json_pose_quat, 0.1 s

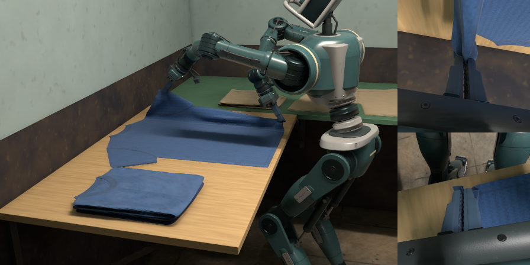R 202 29 855, -47 -17 -87, -35 94 0, 3. L 694 195 947, 61 18 -77, -28 96 1, 4. Base. Camera -772 1792 1489, 59 -74 -33, -79 -62 -3
{"right": {"position": [0.202, 0.029, 0.855], "rotation": [0.254, 0.173, -0.951, 0.044], "gripper": 0.003}, "left": {"position": [0.694, 0.195, 0.947], "rotation": [0.337, -0.131, 0.931, 0.050], "gripper": 0.004}, "base": [0.000, 0.000, 0.000]}

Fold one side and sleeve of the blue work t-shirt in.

{"right": {"position": [0.197, 0.039, 0.862], "rotation": [0.255, 0.173, -0.950, 0.044], "gripper": 0.000}, "left": {"position": [0.686, 0.216, 0.961], "rotation": [0.335, -0.160, 0.927, 0.061], "gripper": 0.006}}
